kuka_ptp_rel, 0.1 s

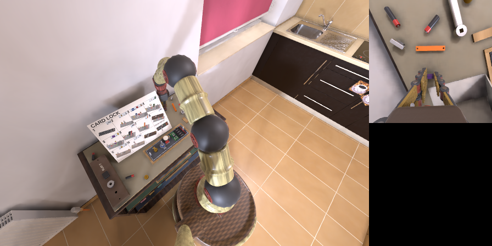R joints 4 39 22 75 0 44 91, 712 -43 51, 1 0 -100, -100 8 -1, 19. Torso joints 253. Base. Camera 43 157 901, 47 -26 -84, -49 -87 0

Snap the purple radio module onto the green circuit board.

PTP_REL {A1 0.01, A2 -1.67, A3 -0.60, A4 0.48, A5 0.00, A6 1.78, A7 -0.01}
GRIP(10.0)
